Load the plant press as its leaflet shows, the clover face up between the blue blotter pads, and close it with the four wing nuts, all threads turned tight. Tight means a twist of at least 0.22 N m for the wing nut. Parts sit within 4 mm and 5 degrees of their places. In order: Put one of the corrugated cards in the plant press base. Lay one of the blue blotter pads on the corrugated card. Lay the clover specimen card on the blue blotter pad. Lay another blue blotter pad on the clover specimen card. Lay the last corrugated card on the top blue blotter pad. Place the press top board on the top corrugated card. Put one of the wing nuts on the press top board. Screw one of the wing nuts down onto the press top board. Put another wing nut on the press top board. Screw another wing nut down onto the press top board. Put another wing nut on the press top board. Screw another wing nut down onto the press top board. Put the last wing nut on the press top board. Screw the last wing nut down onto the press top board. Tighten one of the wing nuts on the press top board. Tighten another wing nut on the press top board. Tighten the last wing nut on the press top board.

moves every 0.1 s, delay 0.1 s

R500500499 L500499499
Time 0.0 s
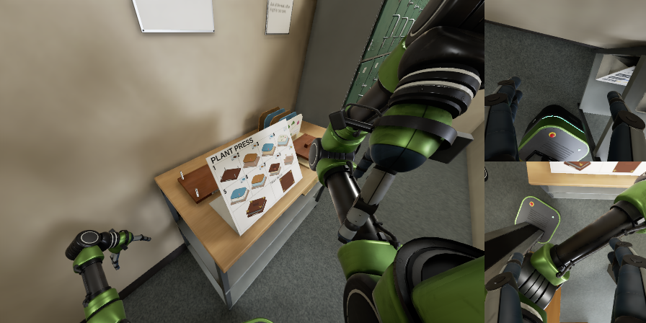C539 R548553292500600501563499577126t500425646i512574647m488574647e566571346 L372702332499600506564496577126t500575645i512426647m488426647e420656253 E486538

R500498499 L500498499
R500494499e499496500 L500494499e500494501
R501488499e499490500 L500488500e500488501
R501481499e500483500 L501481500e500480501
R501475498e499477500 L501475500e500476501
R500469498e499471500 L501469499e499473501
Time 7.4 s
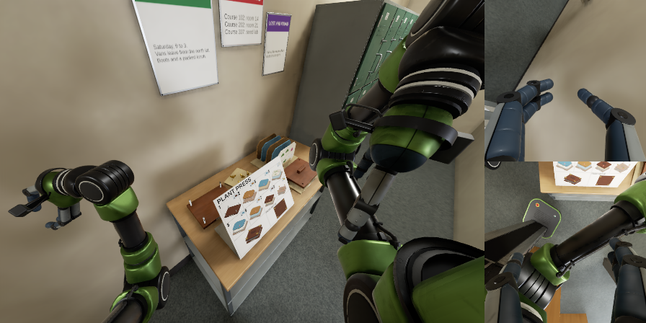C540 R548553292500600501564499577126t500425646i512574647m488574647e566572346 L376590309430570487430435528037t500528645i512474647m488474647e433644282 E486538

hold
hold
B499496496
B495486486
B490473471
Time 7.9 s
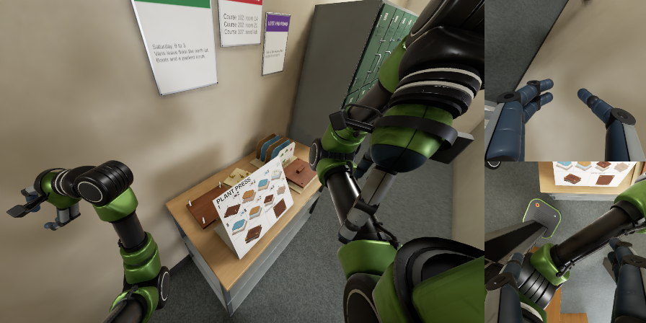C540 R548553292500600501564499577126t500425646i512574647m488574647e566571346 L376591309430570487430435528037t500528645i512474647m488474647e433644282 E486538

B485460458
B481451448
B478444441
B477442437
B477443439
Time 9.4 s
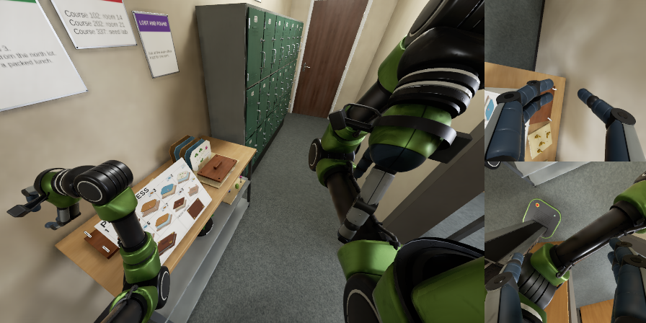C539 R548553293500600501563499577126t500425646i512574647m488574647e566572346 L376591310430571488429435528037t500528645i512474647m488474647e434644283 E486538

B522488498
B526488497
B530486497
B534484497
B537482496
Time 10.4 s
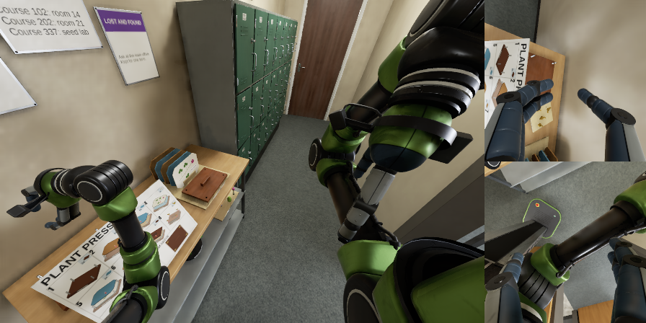C539 R548553292500600501563499577126t500425646i512574647m488574647e565572344 L376590309430570488430435528037t500528645i512474647m488474647e432644280 E486538

B553474495
B556473494
B558472493
B559471493
B560471494
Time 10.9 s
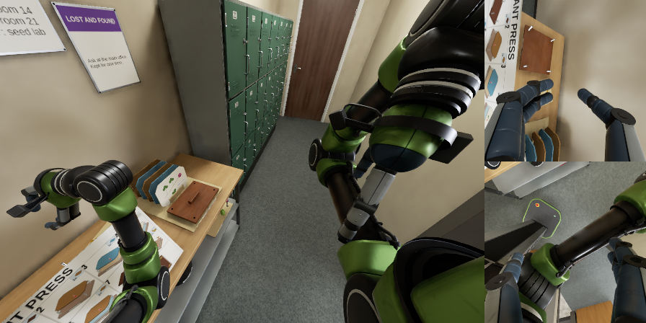C539 R548553292500600501564499577126t500425646i512574647m488574647e564572343 L376590309430570488430435528037t500528645i512474647m488474647e432644279 E486538

B562470494
B563470493
B563470493
B563470493
B563469493
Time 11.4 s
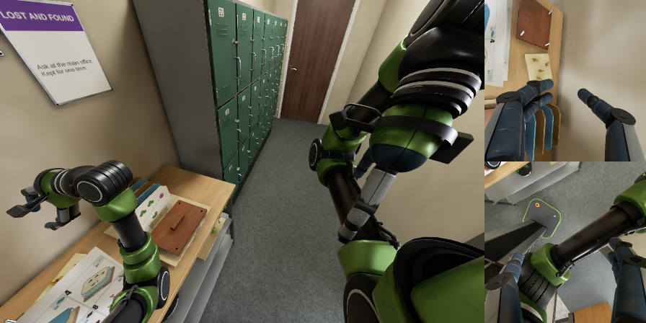C540 R548553292500600501564499577126t500425646i512574647m488574647e564572342 L376590309430570488430435528037t500528645i512474647m488474647e432644279 E486538

B563469493
B563469493
B562470493
B561471494
B560471494
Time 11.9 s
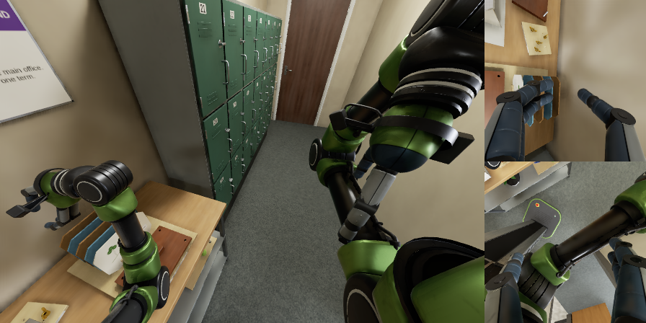C540 R548553292500600501564499577126t500425646i512574647m488574647e564571342 L376590309430570488430435528037t500528645i512474647m488474647e432644279 E486538

B559472494
B557473494
B554474494
B552474494
B550476494
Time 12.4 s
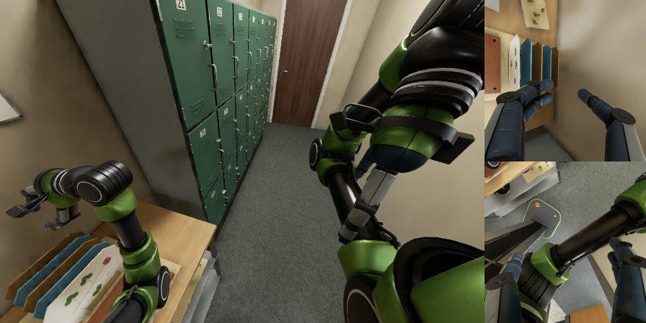C540 R548553292500600501563499577126t500425646i512574647m488574647e565571343 L376590309430570488430435528037t500528645i512474647m488474647e432644279 E486538

B548477495
B545478495
B542480496
B538482496
B535483496
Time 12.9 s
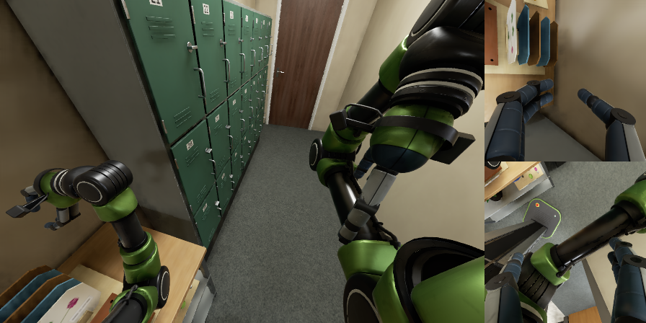C540 R548553292500600501563499577126t500425646i512574647m488574647e565571343 L376590309430570488430435528037t500528645i512474647m488474647e432644280 E486538

B531485496
B528487497
B524488498
B521490498
B516492498
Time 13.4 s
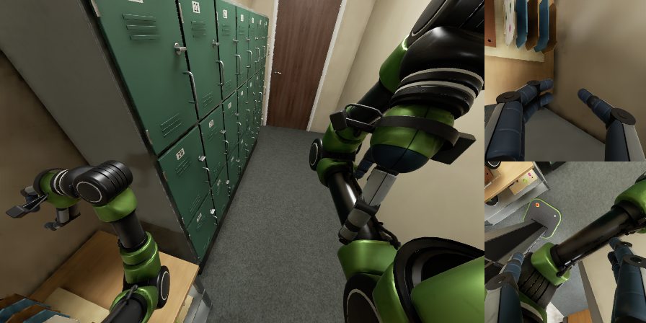C540 R548553292500600501564499577126t500425646i512574647m488574647e565571344 L376590309430570488430435528037t500528645i512474647m488474647e432644281 E486538

B512494498
B508496499
B505498500
hold
L499500498
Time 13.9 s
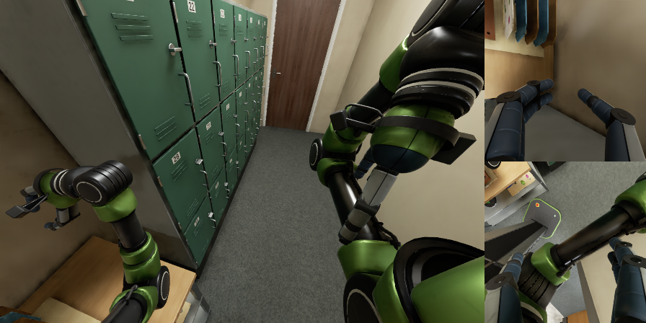C540 R548553292500600501564499577126t500425646i512574647m488574647e566571346 L376590309430570488430435528037t500528645i512474647m488474647e433644282 E486538

hold
hold
hold
E502500
E516502
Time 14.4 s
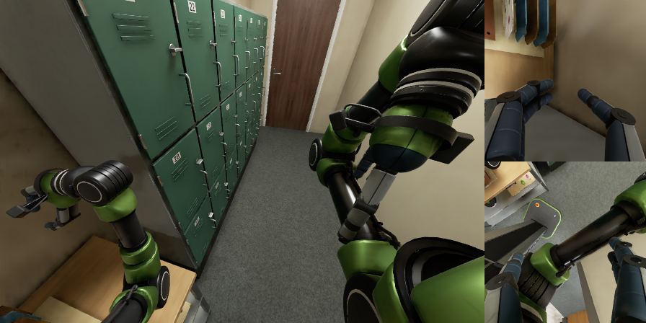C540 R548553292500600501564499577126t500425646i512574647m488574647e566572346 L376590309430570488430435528037t500528645i512474647m488474647e433644283 E486538

E542504
E575507
E606510
E632512
E650514
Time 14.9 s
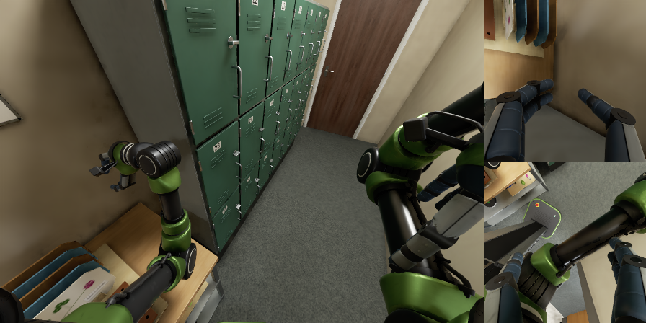C541 R565552274500600501585499553126t500425646i512574647m488574647e599571320 L407590344430570510442435549037t500528645i512474647m488474647e453643301 E504540

E659514
E657514
E645513
E623511
E594509
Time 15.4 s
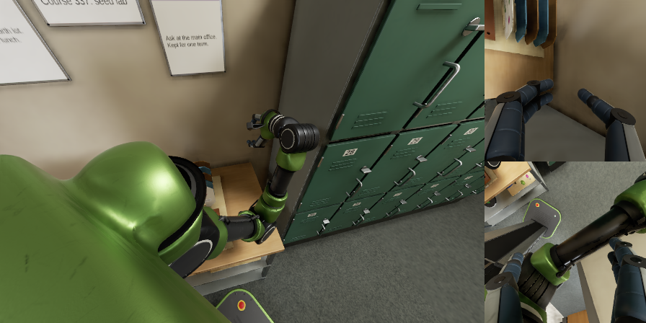C545 R578551214501600501597499476126t500425646i512574647m488574647e635569222 L519588377459570558495435576037t500528645i512474647m488474647e520641314 E551544

E559506
hold
hold
hold
hold
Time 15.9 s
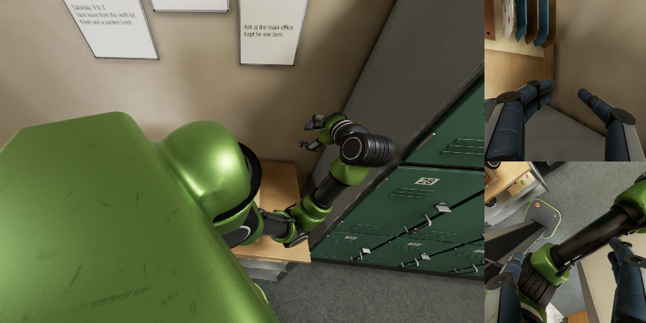C547 R572550195501600500587499451126t500425646i512574647m488574647e628569187 L557588367475570567515435574037t500528645i512474647m488474647e541641306 E566546

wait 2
L494510503497498503500
L488521508494497507500
L480539514490494512500
L474551519486492516500
L469561522484490519500
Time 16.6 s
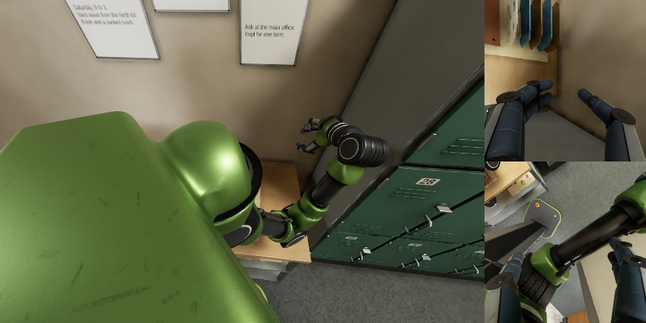C547 R571550195501600500587499451126t500425646i512574647m488574647e627569187 L554594369469572562517440578037t500528645i512474647m488474647e538643307 E566546

L467566523482490520500
L466569523482489521500
L466569523482489521500
L466569524482489521500
L466569524482490521500
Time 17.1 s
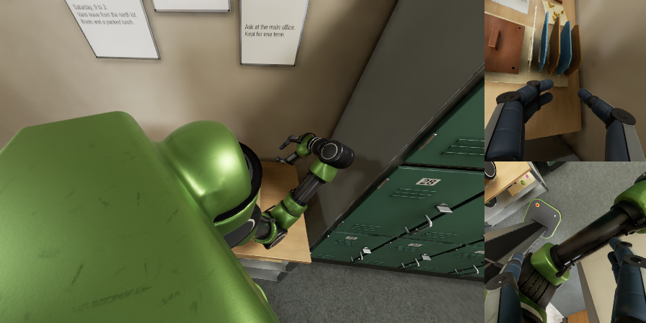C547 R571550195501600500587499451126t500425646i512574647m488574647e628569187 L541621378440571537517467593037t500528645i512474647m488474647e523651308 E566546

L466569523482490520500
L467566522483490519500
L472556518485492516500
L478543514489494513500
L486526508493497508500
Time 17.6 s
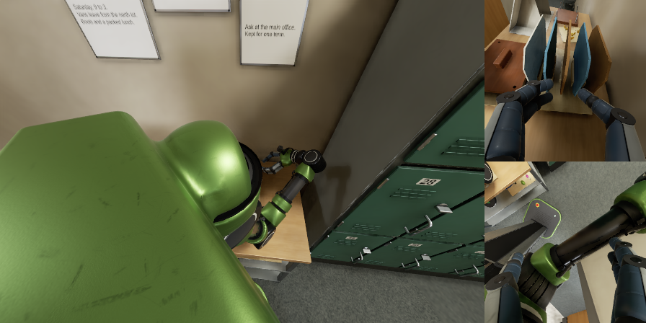C547 R572550195501600500587499451126t500425646i512574647m488574647e628569186 L527649387417555509508496600037t500528645i512474647m488474647e514653310 E566546

hold
hold
hold
hold
hold
hold
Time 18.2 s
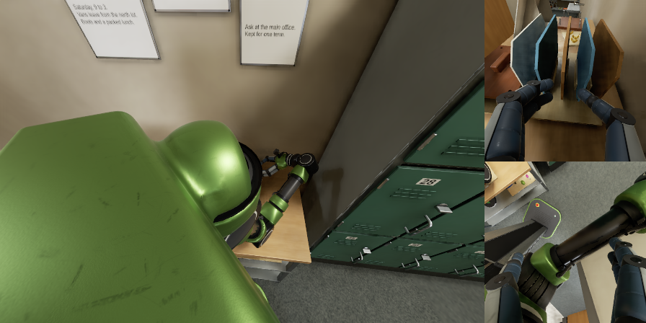C547 R572550195501600500587499451126t500425646i512574647m488574647e628569187 L523656389413550503505503600037t500528645i512474647m488474647e513653310 E566546

hold
L500499499
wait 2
L494503499t500495500i500505500m500505500
L488507499
L482511499i500505500m500505500
L481511499t500495500i500505500m500505500
L482510500t500496500i500505500m500505500
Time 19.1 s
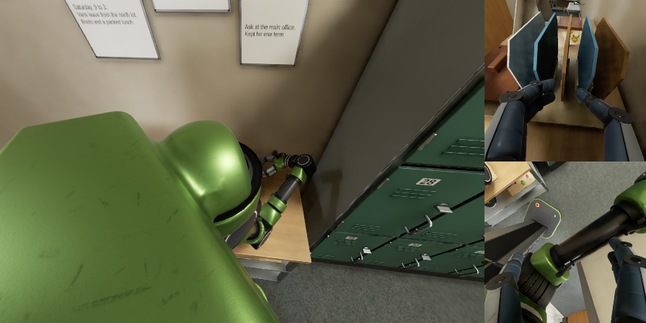C547 R571550195501600500587499451126t500425646i512574647m488574647e628569187 L521657389413550503505503600028t500523645i512478647m488478647e511654309 E566546

L483509500t500496500i500505500m500505500
L484508500t500496500i500505500m500505500
L486508500t500496500i500505500m500505500
L490505500t500496500i500505500m500505500
Lt500496500i500505500m500505500
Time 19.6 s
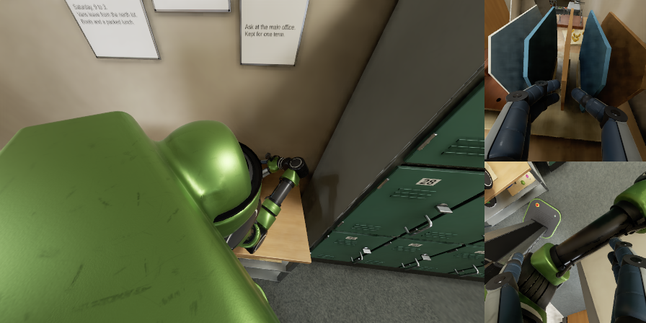C547 R572550195501600500587499451126t500425646i512574647m488574647e628569187 L514662389413550503505503600016t500517645i512485647m488485647e507656306 E566546

Lt500496500i500505500m500505500
Lt500496500i500505500m500505500
Lt500496500i500505500m500506500
Lt500496500i500506500m500506500
Lt500497499i500503499m500503499
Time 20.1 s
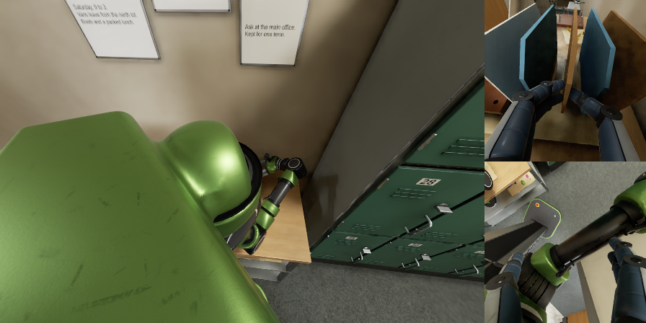C547 R572550195501600500587499451126t500425646i512574647m488574647e628569187 L513662389413550503505503600004t500512645i512491647m488491647e506656306 E566546

Lt500490495i500508496m500508495
L499493500t500483491i500512493m500513492
L499482500t500482490i500514492m500515492
L498467500t500483491i500514493
L495454500
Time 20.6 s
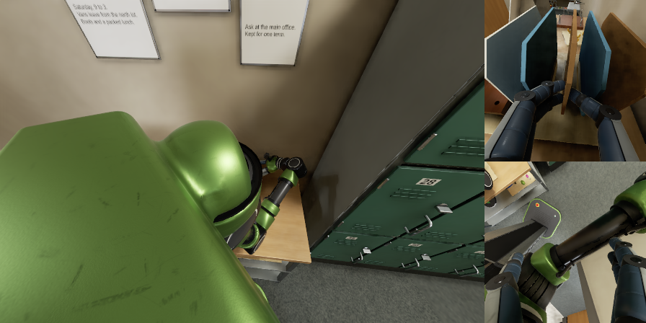C547 R572550195501600500587499451126t500425646i512574647m488574647e628569187 L513660389413550503505503600000t500510644i512493646m488492646e506656306 E566546

L484447501500499499500
L468446503499497498500
L453449504498496498500
L446452505497496498500
L444454505497497499500
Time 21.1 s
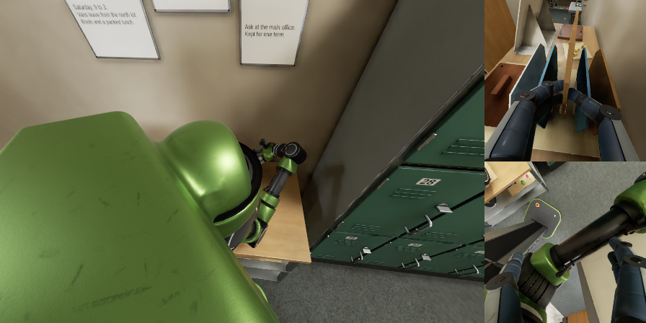C547 R572550195501600500587499451126t500425646i512574647m488574647e628569187 L504640390414552501503504600000t500510644i512493646m488492646e507655312 E566546

L445455506497497500500
L445455506497497501500
L445456505
L445456505498498502500
L445456505497498503500
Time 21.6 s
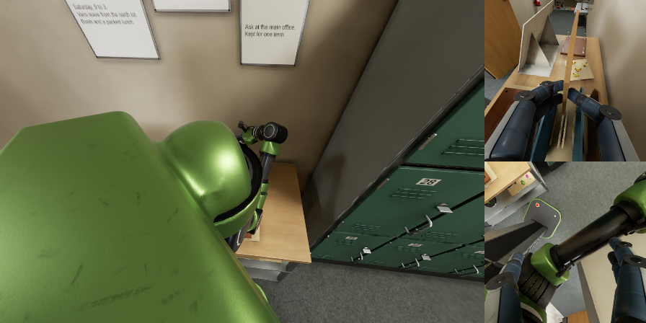C547 R572550195501600500587499451126t500425646i512574647m488574647e628569187 L481621392415552495499508600000t500510644i512493646m488492646e504652322 E566546

L445455505496498504500
L445455505496498504500
L445456505495499505500
L445457505494499505500
L444461505491500506500
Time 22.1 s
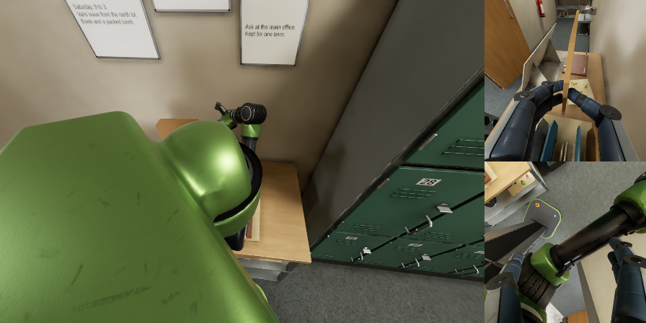C547 R572550195501600500587499451126t500425646i512574647m488574647e628569186 L458603394413548489495513599000t500510644i512493646m488492646e498645336 E566546

L441468505487500506500
L440481506482501506500
L441498506477501505500
L445513505474502504500
L449523505473502502500
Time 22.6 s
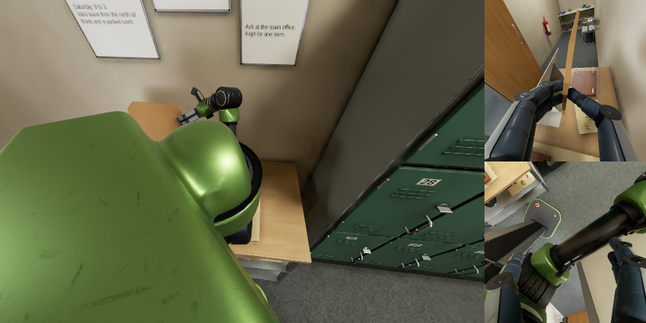C547 R572550195501600500587499451126t500425646i512574647m488574647e628569186 L434591397410538480494534594000t500510644i512493646m488492646e487638346 E566546

L452528504473503500500
L452530504473503499500t500484493i500515493
L452531504473504497500
L451532504473504496500
L450532504473504494500
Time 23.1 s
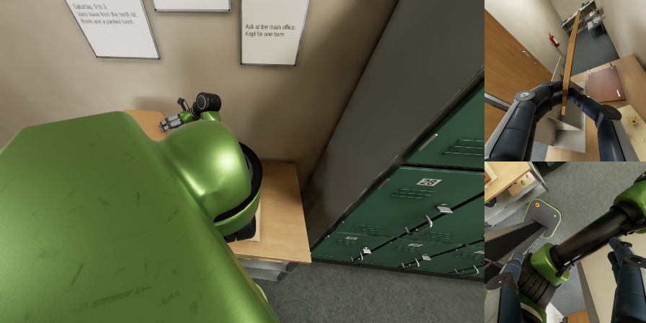C547 R572550195501600500587499451126t500425646i512574647m488574647e628569186 L413602399408527470496568573000t500510644i512493646m488492646e476638345 E566546

L450532504474505493500
L450531504475505492500
L451531503475506490500
L452531503476506489500
L453530503477506488500
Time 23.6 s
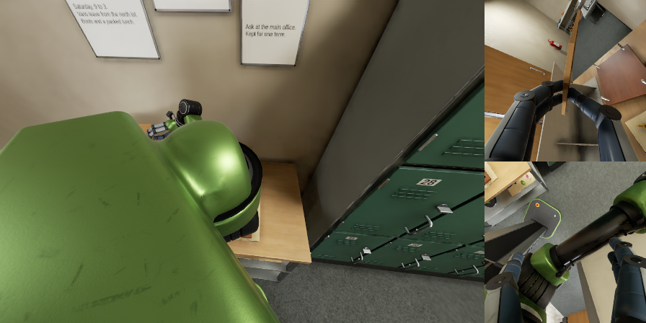C547 R572550195501600500587499451126t500425646i512574647m488574647e628569186 L392616401409524466508590542000t500510644i512493646m488492646e466635345 E566546

L454529503478506487500
L455528504478507485500
L457526503478507484500
L460524503478506483500
L467519502480505484500
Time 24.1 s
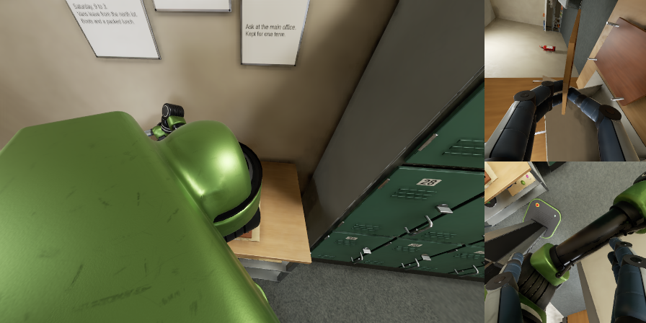C547 R572550195501600500587499451126t500425646i512574647m488574647e628569186 L373629403411530465529595508000t500510644i512493646m488492646e455626350 E566546

L475514502484504486500
L484509500489503490500
hold
hold
hold
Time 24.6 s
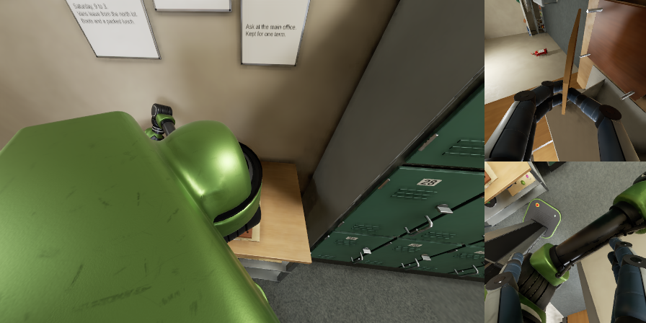C547 R572550195501600500587499451126t500425646i512574647m488574647e629569186 L363636404415537462545588485000t500510644i512493646m488492646e447613355 E566546

hold
L499499499
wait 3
Li500516492
L500499498
hold
L500499498
hold
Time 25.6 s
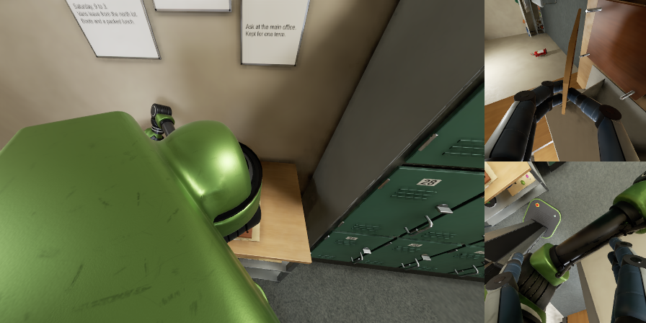C547 R572550195501600500587499451126t500425646i512574647m488574647e628569186 L363636404415538462546588485000t500510644i512493646m488492646e446613355 E566546

hold
L501512497501500501500
L502524497502499503500
L503536496502499504500
L503539497503500505500
L503540496503500505500
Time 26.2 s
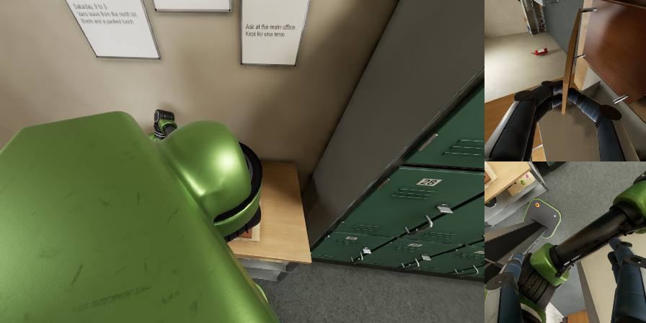C547 R572550195501600500587499451126t500425646i512574647m488574647e628569186 L364644404415536462543589487000t500510644i512493646m488492646e448616353 E566546

L503538496503500505500
L503533497
L503529498503499502500
L504526498505498500500
L506524498507497498500
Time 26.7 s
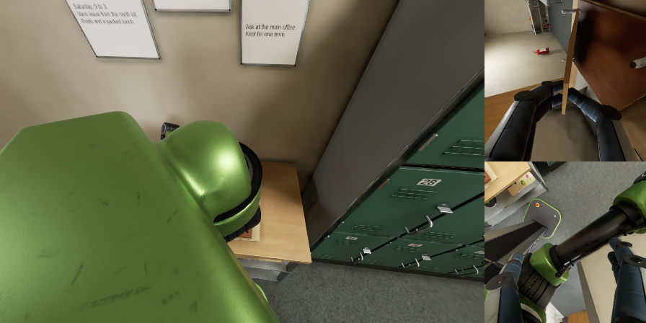C547 R572550195501600500587499451126t500425646i512574647m488574647e628569186 L365659403413532463538592491000t500510644i512493646m488492646e450621351 E566546

L507523497508497496500
L507521497508497496500
L505520497508498496500
L504519498508498496500
L503517498507499496500m500513495
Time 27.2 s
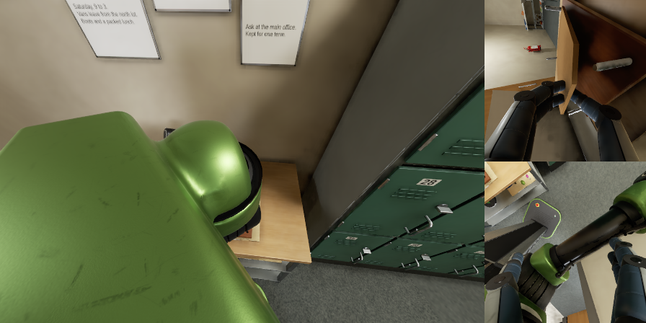C547 R572550195501600500587499451126t500425646i512574647m488574647e628569186 L368668402416540463542591502001t500511645i512493646m488493646e451624349 E566546

L503516498507499497500
L503515498506499497500
L502513498505499497500
L501508499504499498500
hold
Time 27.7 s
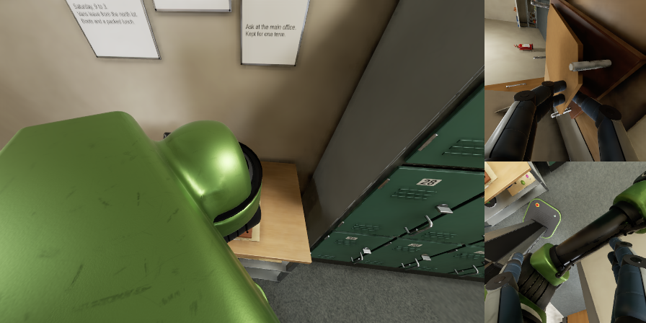C547 R572550195501600500587499451126t500425646i512574647m488574647e628569186 L370675402418546465545588511001t500512646i512494646m488494646e452627346 E566546

Lt500481490i500514493m500511495
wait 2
L499499499t500490495i500507497m500505498
L499498499t500499500i500500501m500500501
L499497498t500501500i500498500m500498500
L501497498t500502500i500497500m500497500
L504497497t500503500i500496500m500496500
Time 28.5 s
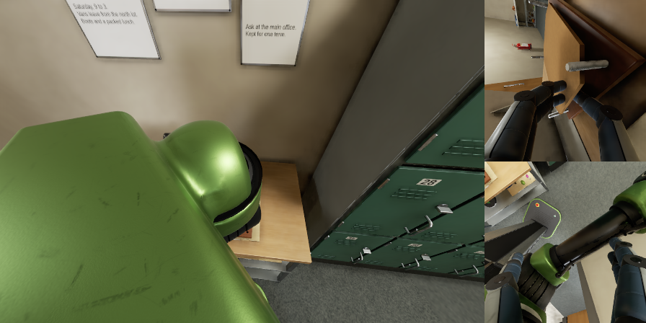C547 R572550195501600500587499451126t500425646i512574647m488574647e628569186 L370676402419547466546588512004t500515647i512493646m488494646e452628346 E566546

L507497497t500507499i500490500m500489500
L510497497t500514499i500483501m500482501
L512496497t500511499
L514494496
L515491496t500502500
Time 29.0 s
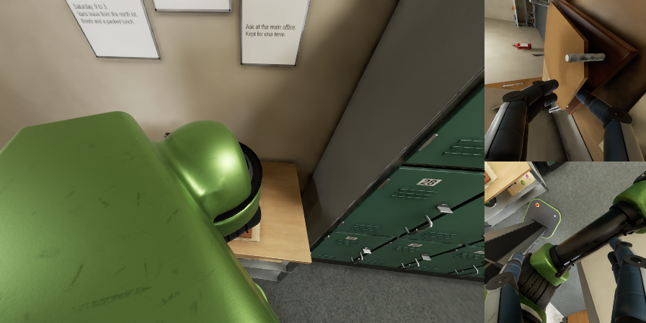C547 R572550195501600500587499451126t500425646i512574647m488574647e628569186 L373675402419547466546588513031t500527646i512479646m488478647e454630344 E566546

L511481497t500499500i500498500
L507471497
L505455498501499502500
L508443497504497504500
L515435496512494510500
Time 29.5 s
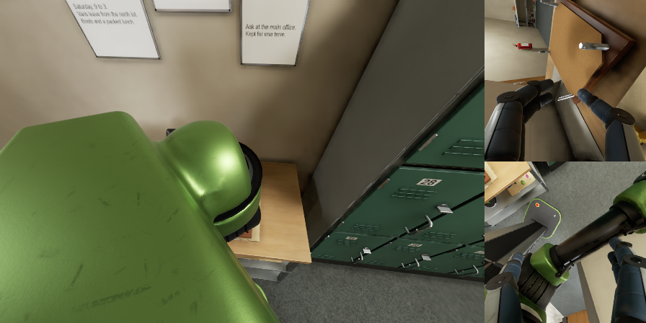C547 R572550195501600500587499451126t500425646i512574647m488574647e628569186 L377666401419547466546588513037t500527646i512474647m488474647e456633342 E566546

L523432495519490515500
L531430494526487518500
L538430493529485519500
L549440490530485517500
L560453488529486515500
